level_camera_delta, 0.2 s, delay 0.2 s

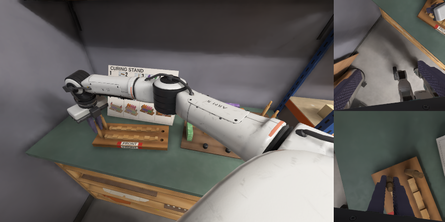R -324 441 401, -18 98 12, 56 0 83, 15. L -415 127 121, 0 100 0, 81 0 59, 128. Base. Head -36 40. Camera 531, 0 64 77, 100 0 0

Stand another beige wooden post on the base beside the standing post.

R500502500500500500515 L500500500 B500500500
